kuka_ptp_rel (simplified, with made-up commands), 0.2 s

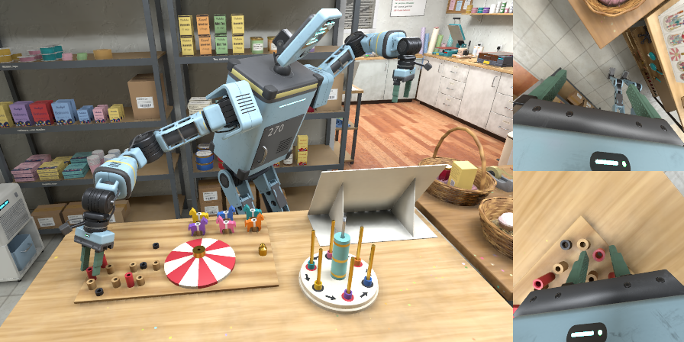R joints -38 49 66 75 -117 62 23, 76 -855 52, 11 -38 -92, -95 -31 1, 39. L joints 8 124 26 102 123 -90 24, 422 418 380, 0 0 -100, 0 -100 0, 110. Torso joints 438. Base. Camera 966 -1044 727, -63 64 -44, 72 69 -2

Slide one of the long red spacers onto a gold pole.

R: PTP_REL {A1 0.01, A2 -0.65, A3 0.10, A4 0.69, A5 -0.25, A6 -0.58, A7 0.19}
R: GRIP(30.7)
